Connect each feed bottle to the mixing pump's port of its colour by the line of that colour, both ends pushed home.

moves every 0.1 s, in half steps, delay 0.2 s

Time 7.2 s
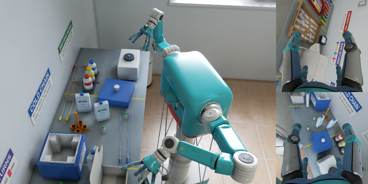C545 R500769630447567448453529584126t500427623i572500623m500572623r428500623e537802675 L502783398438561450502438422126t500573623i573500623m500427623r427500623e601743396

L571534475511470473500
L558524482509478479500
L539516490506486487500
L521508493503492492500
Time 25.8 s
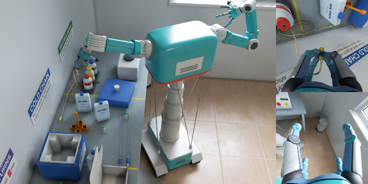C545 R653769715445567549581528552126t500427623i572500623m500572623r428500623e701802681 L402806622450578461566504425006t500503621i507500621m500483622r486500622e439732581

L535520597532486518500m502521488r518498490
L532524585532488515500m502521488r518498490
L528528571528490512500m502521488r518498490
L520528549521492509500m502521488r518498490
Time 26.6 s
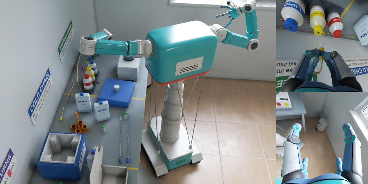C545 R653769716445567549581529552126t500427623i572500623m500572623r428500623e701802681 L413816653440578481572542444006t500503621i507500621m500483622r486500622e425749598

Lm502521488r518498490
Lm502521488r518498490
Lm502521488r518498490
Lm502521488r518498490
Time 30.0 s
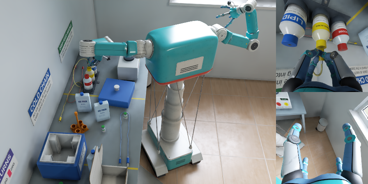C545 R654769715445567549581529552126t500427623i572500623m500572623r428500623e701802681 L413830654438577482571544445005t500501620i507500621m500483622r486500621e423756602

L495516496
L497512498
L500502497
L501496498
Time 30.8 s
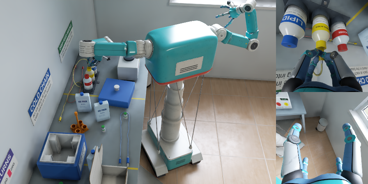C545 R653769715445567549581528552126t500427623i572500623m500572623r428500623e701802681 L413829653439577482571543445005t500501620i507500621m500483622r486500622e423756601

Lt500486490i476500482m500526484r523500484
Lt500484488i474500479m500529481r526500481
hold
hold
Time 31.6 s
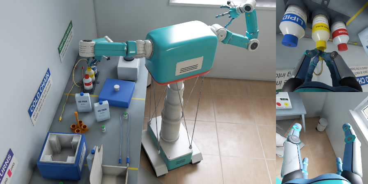C545 R653769715445567549581528552126t500427623i572500623m500572623r428500623e701802681 L413829654439577482571543445005t500501620i507500621m500483622r486500622e423756601

L498500499t500501500i500500501m500500501r499500500
Lt500502500i501500500m500499500r498500500
L501498498t500503500i502500500m500498500r497500500
Lt500503500i502500499m500497499r497500500
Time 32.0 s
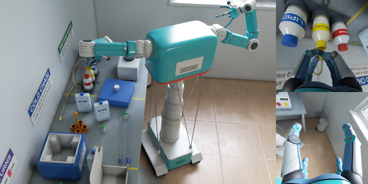C545 R653769715445567549581529552126t500427623i572500623m500572623r428500623e701802681 L413829654439577482571544445010t500503621i509500623m500481623r484500622e423756601

L503498500t500513501i509500500m500492500r491500500
L512496502t500516501i511500500m500488499r487500500
L523492506t500515501m500492500r487500500
L543486514t500508501i507500501m500498500r495500501e494510523
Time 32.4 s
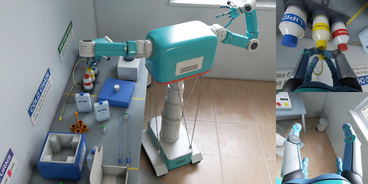C545 R653769715445567549581528552126t500427623i572500623m500572623r428500623e701802681 L414829654439577482571543445027t500514622i516500622m500474623r477500622e423756602

L558482518t500504501m500504501r502500501e493516535
L549484516495504496500m500506501r506500501e494512531
L531486509491510493500
L521484506489516488500
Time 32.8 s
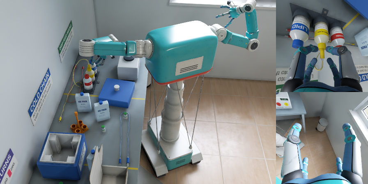C545 R654769716445567549581529552126t500427623i572500623m500572623r428500623e701802681 L424826657440578482571542443036t500523623i522500623m500473623r473500623e422758607

L518480509487522484500
L517474511484524482500
L513468510481526482500
L505466507479528481500
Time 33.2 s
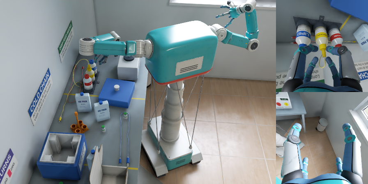C545 R654769715445567549581529552126t500427623i572500623m500572623r428500623e701802681 L428823659445582482565529430033t500523623i523500623m500476624r476500623e422757608

L500468503479528481500
L496468499482528481500
L492470497482528481500
L488470493481528482500
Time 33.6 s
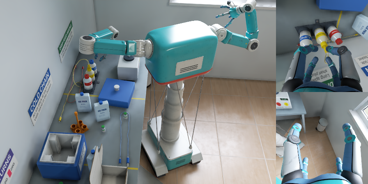C545 R653769715445567549581529552126t500427623i572500623m500572623r428500623e701802681 L429816660453586480551509415033t500523623i523500623m500476623r476500623e423752606

L485472490481528482500
L481476485481528482500
L479478481482528483500
L475480477482530483500
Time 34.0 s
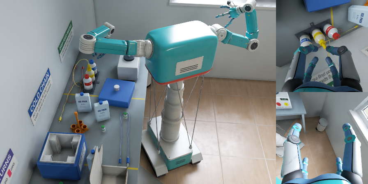C545 R653769715445567549581529552126t500427623i572500623m500572623r428500623e701802681 L425810657461589476530488405033t500523623i523500623m500476623r476500623e425748602

L473484473481530482500
L471488466480528484500
L466492460481528485500
L464496456482530483500
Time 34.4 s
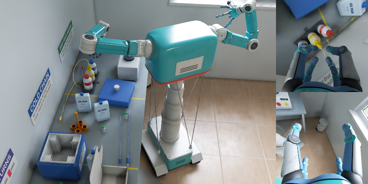C545 R653769715445567549581529552126t500427623i572500623m500572623r428500623e701802681 L420808651466590472510474404033t500523623i523500623m500476623r476500623e427744596

L460500450481530482500
L458504444481528482500
L455510438480528484500
L451518430480528484500
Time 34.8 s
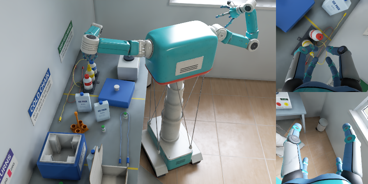C545 R653769715445567549581529552126t500427623i572500623m500572623r428500623e701802681 L412808641471589466486461409033t500523623i523500623m500476623r476500623e431739589

L450524425481526485500
L448530418482526483500
L448534415482524483500
L449540413483522486500
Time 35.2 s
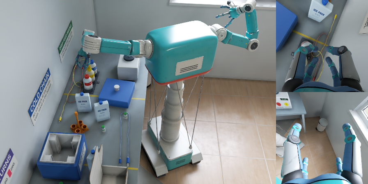C545 R654769715445567549581529552126t500427623i572500623m500572623r428500623e701802681 L399815622475587458461451422033t500523623i523500623m500476623r476500623e435735584

L449544413484520488500
L452546413484516488500
L453548414484514488500
L455552415486514489500
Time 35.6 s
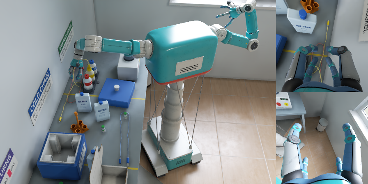C545 R654769715445567549581529552126t500427623i572500623m500572623r428500623e701802681 L390823606477584452448447433033t500523623i523500623m500476623r476500623e436735583

L456554417487512490500
L458556415487510490500
L461558418490510490500
L462560419490508490500
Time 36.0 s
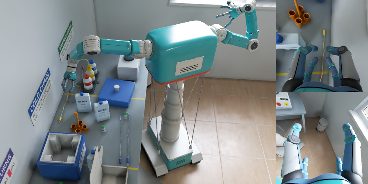C545 R654769715445567549581529552126t500427623i572500623m500572623r428500623e701802681 L380835587479581445438446444033t500523623i523500623m500476623r476500623e433740586

L464562420489508491500
L468562428491506493500
L473556438491504493500
L479546453492504494500
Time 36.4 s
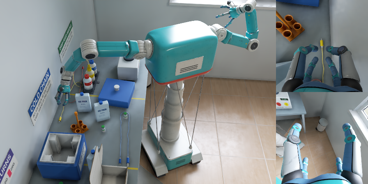C545 R653769715445567549581529552126t500427623i572500623m500572623r428500623e701802681 L372849570482578440431447451033t500523623i523500623m500476623r476500623e427751589

L486538466495502496500
L493528479
L496516489498500499500
L498506496
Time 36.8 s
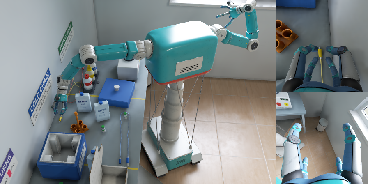C545 R653769715445567549581529552126t500427623i572500623m500572623r428500623e701802681 L369858562484576438428447455033t500523623i523500623m500476623r476500623e425762592

hold
hold
hold
hold
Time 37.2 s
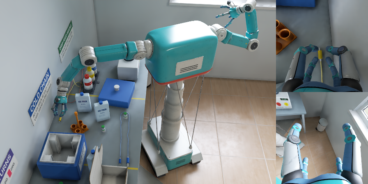C545 R653769715445567549581529552126t500427623i572500623m500572623r428500623e701802681 L369859562484576437428447455033t500523623i523500623m500476623r476500623e425763592

L500506500502502501500
L500514500502504501500e498506509
L503520500500504500500
L502522501500504500500
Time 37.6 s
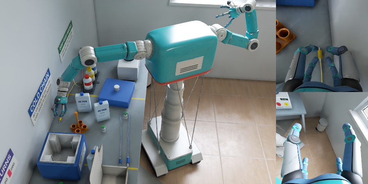C545 R653769715445567549581528552126t500427623i572500623m500572623r428500623e701802681 L369860562483576438427447456033t500523623i523500623m500476623r476500623e425764593

L501520498
L500514497500502500500
L500510500
L502506501
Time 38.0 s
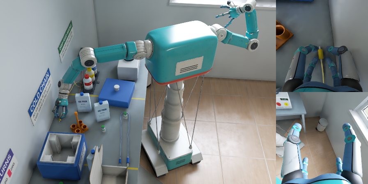C545 R653769715445567549581528552126t500427623i572500623m500572623r428500623e701802681 L369865562481576438426447457033t500523623i523500623m500476623r476500623e424767594

hold
hold
L500502500t500495500i495500500m500505500r506500500
hold
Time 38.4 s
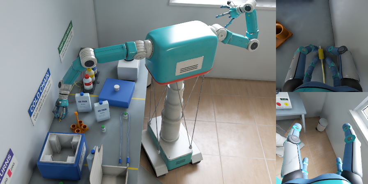C545 R654769715445567549581529552126t500427623i572500623m500572623r428500623e701802681 L369866562481576438426447458032t500523623i523500623m500478623r476500623e424768594

L498504499i495500500r506500500
L498504499t500495500i494500499m500504500r506500499
L500504500t500495500i495500499m500504500r506500499
L500506500i495500500m500498501r501500500
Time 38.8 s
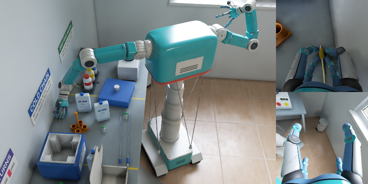C545 R654769715445567549581529552126t500427623i572500623m500572623r428500623e701802681 L369867562481576438426447458019t500516623i516500623m500484623r482500624e424769594

Lt500495500i496500500
Lt500495500i496500500r500500499
Lt500495500i495500500m500497501
Lt500495500i495500500
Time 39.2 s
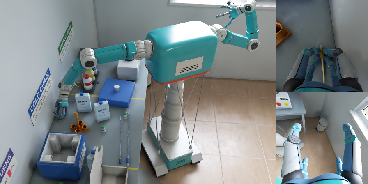C545 R654769716445567549581529552126t500427623i572500623m500572623r428500623e701802681 L369867562481576438426447458013t500511623i512500623m500485622r482500624e424769594

Lt500495500i495500500
L500502500t500495500i495500500
L500500500t500500499i494500500
L500496500t500495497i492500496m500505498r507500497
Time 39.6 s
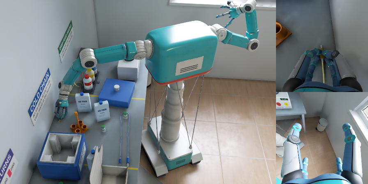C545 R654769716445567549581529552126t500427623i572500623m500572623r428500623e701802681 L369867562481576438426447458009t500507624i508500624m500484622r482500623e424769594

L500488500t500487491i481500486m500517491r519500490
L500478500t500479485i472500476m500527482r529500481
L500470500t500484490i478500483m500520488r522500487
L500468500t500486491i480500485m500518489r521500488
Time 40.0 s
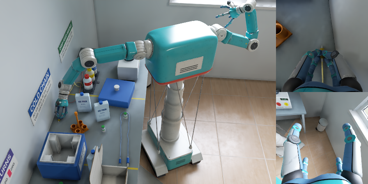C545 R653769715445567549581528552126t500427623i572500623m500572623r428500623e701802681 L369865562481576438426447458005t500505622i505500622m500487621r484500622e424767594

L500472500
L500478500
L500484500
L500490500
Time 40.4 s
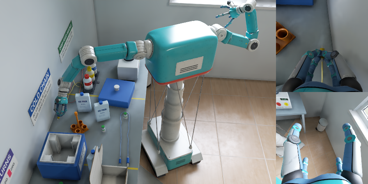C545 R653769715445567549581528552126t500427623i572500623m500572623r428500623e701802681 L369859562481576438426447458004t500505622i506500622m500487621r485500622e425762592

hold
hold
hold
L504480508
L505458519
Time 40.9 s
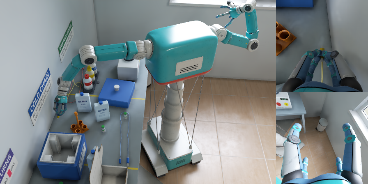C545 R653769715445567549581528552126t500427623i572500623m500572623r428500623e701802681 L369858562481576438426447457004t500505622i506500622m500487621r485500622e425761592

L510438536
L516430551
L518428571
L521430583501502498500
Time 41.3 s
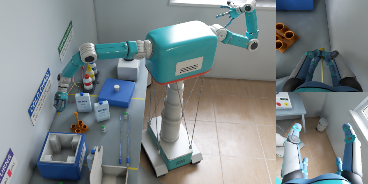C545 R653769715445567549581528552126t500427623i572500623m500572623r428500623e701802681 L370849568481576438426447457004t500505622i506500622m500487621r485500622e427751590

L523434590511502496500t500485490i478500484m500519488r522500487
L523440590523502493500t500483489i476500481m500522486r524500485
L521444589532504492500t500485490i477500483m500520488r523500487
L520446587536506490500t500487491i480500485m500518489r520500488
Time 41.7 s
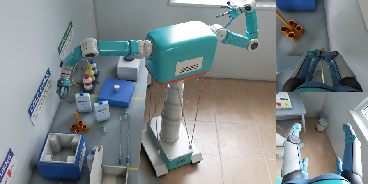C545 R653769716445567549581528552126t500427623i572500623m500572623r428500623e701802681 L375835585482580443425451455004t500504622i506500622m500487621r485500622e431742587

L518446583537506491500
L515446581537504491500
L515446578539504493500e517488478
L513448574539506493500
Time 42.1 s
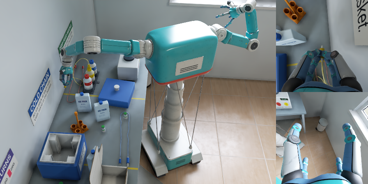C545 R653769715445567549581528552126t500427623i572500623m500572623r428500623e701802681 L379824604485593466421468448004t500504622i506500622m500487621r485500622e436736583

L511448573538506494500
L511448573538506494500
L510450574539506496500
L508452573540504498500
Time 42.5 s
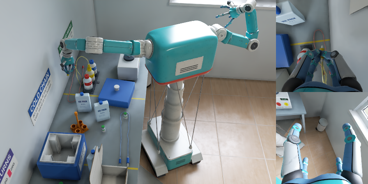C545 R653769715445567549581528552126t500427623i572500623m500572623r428500623e701802681 L382813621489599494417488445004t500504622i506500622m500487621r485500622e439734579

L507454575540504498500
L507460575538506500500
L507464577538506500500
L509468582538504500500
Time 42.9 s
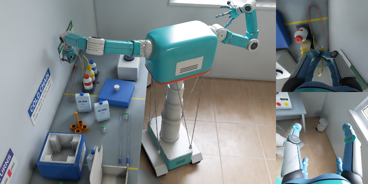C545 R654769715445567549581528552126t500427623i572500623m500572623r428500623e701802681 L384803638492597523415505447004t500504622i506500622m500487621r485500622e440734577

L510474587539504503500
L509478594539504506500
L508482599539504506500
L509488604538502507500
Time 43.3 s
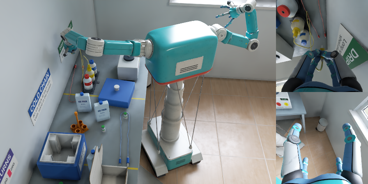C545 R653769715445567549581529552126t500427623i572500623m500572623r428500623e701802681 L386797657492586550413518454004t500504622i506500622m500487621r485500622e438736578

L508492606534502509500
L508496609531502509500
L508498609527500511500
L507498610523500510500
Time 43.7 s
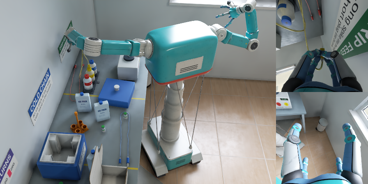C545 R653769715445567549581529552126t500427623i572500623m500572623r428500623e701802681 L388794680489570571411524461004t500504622i506500622m500487621r485500622e433740585

L506496607518500512500
L506496605516498512500
L505496596514498511500
L503494589510500510500
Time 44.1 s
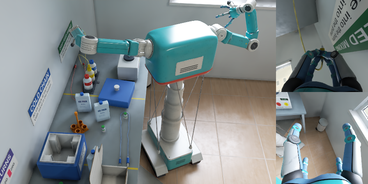C545 R653769715445567549581528552126t500427623i572500623m500572623r428500623e701802681 L390794704484557581409523465004t500504622i506500622m500487621r485500622e426745598

L502494584507500511500
L504492585506498512500e491508572
L509492589503498512500
L512490597502500514500
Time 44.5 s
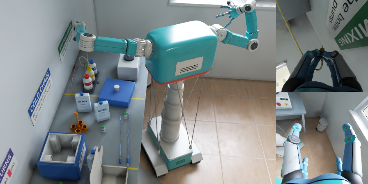C545 R653769715445567549581528552126t500427623i572500623m500572623r428500623e701802681 L390793723479550584407518467004t500504622i506500622m500487621r485500622e423749613

L517494601498500516500
L527494604495500519500
L545496597490500523500t500486491i478500484m500520488r522500487
L562502585484500526500
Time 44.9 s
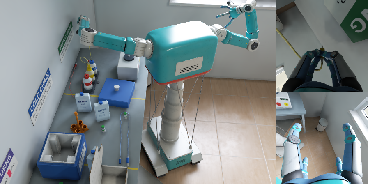C545 R653769715445567549581528552126t500427623i572500623m500572623r428500623e701802681 L394791745474547584406507467004t500504622i506500622m500487621r485500622e424753633

L582510560479502527500t500487491i479500485m500518489r520500488
L598516534475504528500
L607520511473506527500e521486545
L611524496472506526500
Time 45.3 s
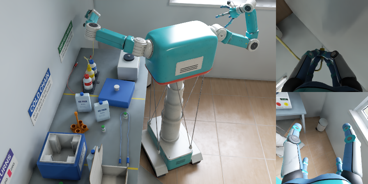C545 R653769716445567549581528552126t500427623i572500623m500572623r428500623e701802681 L409793761465552578406485468004t500504622i506500622m500487621r485500622e428754648

L608524484470506522500
L607526475468506521500
L606526469468508521500
L605524468468508521500
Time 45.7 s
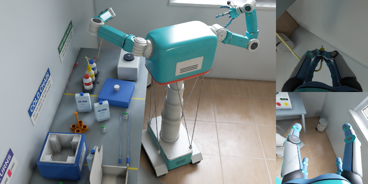C545 R653769716445567549581528552126t500427623i572500623m500572623r428500623e701802681 L432798759458560568410462478004t500504622i506500622m500487621r485500622e433751656

L601522466467508519500
L597522468465508518500
L595520468465510518500e550484555
L592520468465510518500e554482554
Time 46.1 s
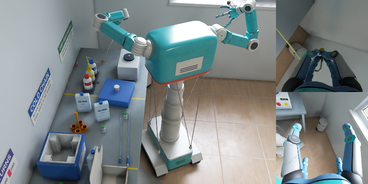C545 R653769716445567549581528552126t500427623i572500623m500572623r428500623e701802681 L453804752451568555417445494004t500504622i506500622m500487621r485500622e441748666

L585516470466510517500e556492552
L583516469466510517500e559500552
L579514471466510514500e559502547
L576516471466510514500e566500545
